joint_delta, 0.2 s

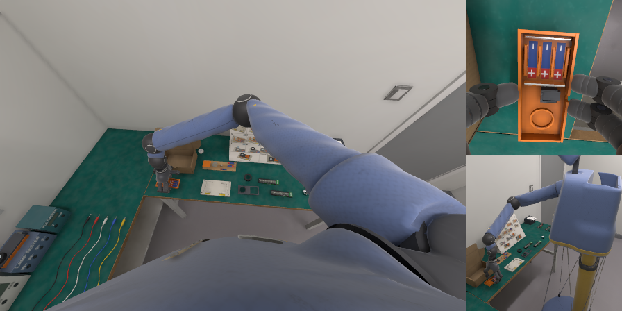R joints 72 -10 -109 81 -63 -17 6, 566 353 60, 2 15 -99, -99 12 0, 51, tips 0 -38 165, 15 36 166, -15 36 166. Torso joints 890. Base. Head -5 55. Camera 130 -6 934, 57 -5 -82, -9 -100 0

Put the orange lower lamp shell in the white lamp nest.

R494584512594581466470485t500507498i500494497m500494497 B500500500
